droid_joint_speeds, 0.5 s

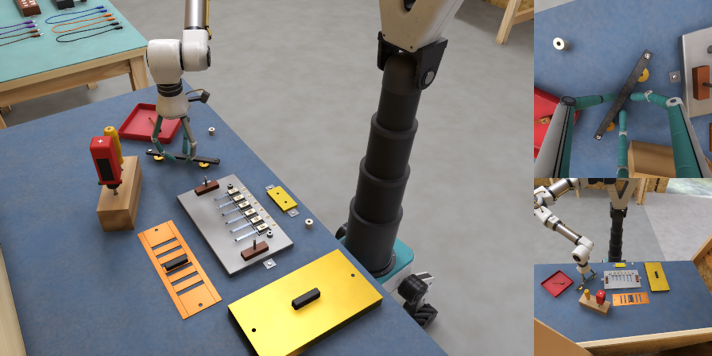R joints 64 60 -97 110 67 -68 15, 481 -315 25, -1 0 -100, 77 64 -1, 34, tips 0 -23 199, 20 12 199, -20 12 199. Torso joints 527. Base. Camera 885 592 808, -45 -59 -67, -79 61 0

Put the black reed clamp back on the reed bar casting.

[0.00, 0.00, 0.00, 0.00, 0.00, 0.00, 0.00, 0.85, 0.000, 0.008, 0.000, -0.007, -0.003, 0.000, 0.007, -0.005, 0.000, 0.000, 0.000, 0.000, 0.000]
